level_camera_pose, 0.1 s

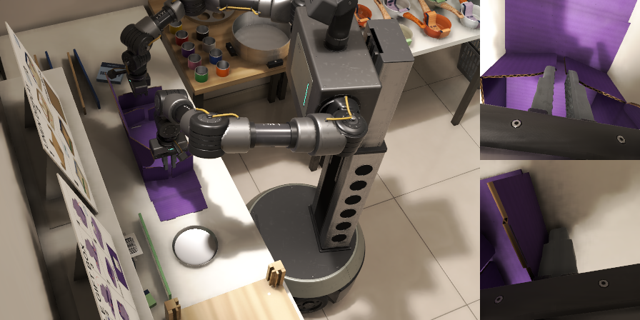R -269 1657 1536, -5 100 -2, -36 0 93, 0. L -130 1599 1209, 0 100 -1, -94 0 -35, 14. Base. Camera 1675, 5 79 61, 100 -6 0
R433914634495600498464500593000 L468900552500600499406500465014 B500500500

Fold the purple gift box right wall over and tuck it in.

R433916632495600498463500593000 L467903552500600500406500465018
